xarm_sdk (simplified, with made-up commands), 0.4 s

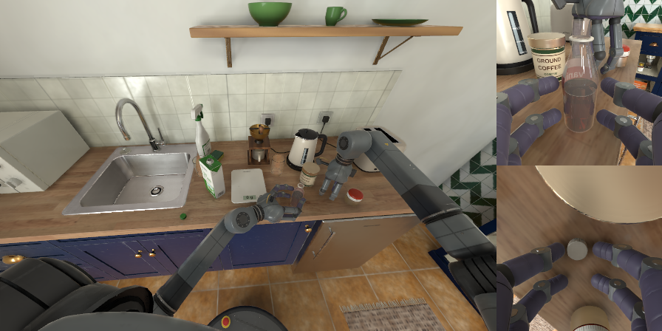R 698 -182 18, 0 0 -100, 97 -26 0, 32, tips 22 -26 176, 22 26 176, -22 24 176, -22 -24 176. L 586 -36 48, 72 -66 -21, -67 -74 -1, 48, tips 22 34 176, 22 -33 176, -22 -32 175, -22 32 175. Camera 130 24 609, 71 22 -67, 29 -96 0
right.set_servo_cartesian([698.2, -182.5, 17.9, 179.9, -0.1, 74.8])
right.set_gripper_position(180)
right.move_thumb(22.1, -25.7, 176.5)
right.move_index(22.1, 25.6, 176.3)
right.move_middle(-22.1, 24.3, 176.0)
right.move_ring(-22.1, -24.3, 175.9)
left.set_servo_cartesian([585.8, -36.2, 48.4, -178.2, -77.9, -44.2])
left.set_gripper_position(271)
left.move_thumb(22.1, 34.0, 175.8)
left.move_index(22.1, -33.5, 175.6)
left.move_middle(-22.1, -31.8, 175.0)
left.move_ring(-22.1, 32.2, 175.1)

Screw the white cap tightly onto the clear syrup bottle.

right.set_servo_cartesian([698.0, -182.2, 16.9, 179.9, -0.1, 74.8])
right.set_gripper_position(118)
right.move_thumb(22.1, -19.6, 176.4)
right.move_index(22.1, 19.7, 176.3)
right.move_middle(-22.1, 19.5, 176.0)
right.move_ring(-22.1, -19.5, 176.0)
left.set_servo_cartesian([585.7, -35.5, 48.7, -178.2, -77.9, -44.7])
left.set_gripper_position(239)
left.move_thumb(22.1, 31.0, 176.2)
left.move_index(22.1, -30.6, 175.7)
left.move_middle(-22.1, -30.4, 175.5)
left.move_ring(-22.1, 30.9, 175.8)
